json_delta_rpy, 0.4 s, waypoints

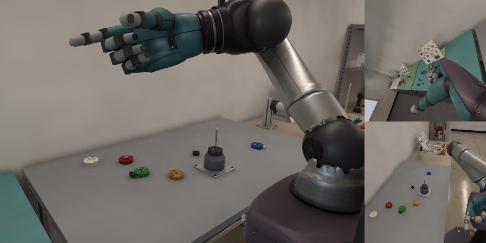R 221 390 503, -13 99 -4, 97 11 -22, 72, tips 15 -12 123, 15 105 124, 6 44 75, -10 40 68, -21 39 62. Base. Camera -103 546 500, 71 -64 -30, -67 -75 3

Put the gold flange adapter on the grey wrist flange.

{"arm": {"position": {"x": 10.6, "y": -5.5, "z": -7.3}, "rotation": {"roll": 0.0, "pitch": -2.1, "yaw": -1.5}, "grip": 0.58, "thumb": {"thumb_x": 0.0, "thumb_y": 12.0, "thumb_z": 2.0}, "index": {"index_x": 0.0, "index_y": -10.0, "index_z": 2.0}, "middle": {"middle_x": 0.1, "middle_y": -0.4, "middle_z": -0.7}, "ring": {"ring_x": -0.3, "ring_y": 0.3, "ring_z": -1.7}, "little": {"little_x": 0.2, "little_y": 0.8, "little_z": -2.1}}, "base": {"forward": 0.0, "left": -0.2, "turn_left": 0.0}}
